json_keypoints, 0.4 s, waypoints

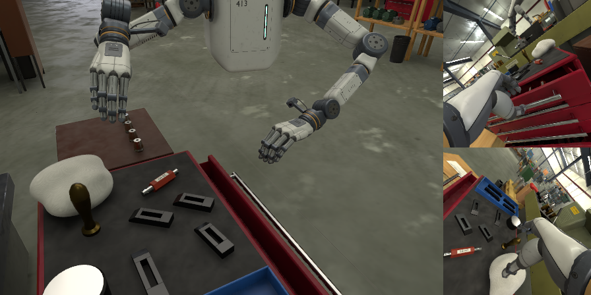R 460 -392 334, 17 -16 -97, 99 3 16, 96, tips 15 -12 123, 21 106 124, 4 106 125, -13 107 122, -28 104 102. L 433 -33 134, 22 -56 -80, -38 71 -60, 32, tips 15 -23 124, 21 -70 126, 4 -71 125, -12 -71 122, -28 -73 109. Camera 1109 -291 626, -83 15 -54, 19 98 -2
{"right": {"points": [439.9, -372.5, 450.6, 402.9, -393.6, 324.3, 517.2, -389.8, 343.4], "thumb": [15.0, -12.0, 123.1], "index": [21.1, 105.6, 124.2], "middle": [3.9, 106.3, 125.3], "ring": [-12.5, 106.7, 121.6], "little": [-28.2, 104.4, 102.2]}, "left": {"points": [405.9, 33.4, 230.4, 422.8, -14.8, 118.7, 442.6, -52.0, 150.1], "thumb": [15.1, -23.0, 124.1], "index": [20.9, -70.5, 125.6], "middle": [4.1, -70.6, 124.8], "ring": [-12.4, -70.8, 121.6], "little": [-27.8, -72.6, 108.9]}}

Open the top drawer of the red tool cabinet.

{"right": {"points": [440.0, -372.6, 450.5, 402.9, -393.6, 324.2, 517.3, -389.8, 343.3]}, "left": {"points": [402.5, 11.7, 176.4, 419.4, -47.5, 70.2, 429.3, -84.8, 105.4], "thumb": [15.3, -22.9, 124.1], "index": [20.9, -70.5, 124.8], "middle": [4.1, -70.7, 124.8], "ring": [-12.4, -71.4, 121.7]}}
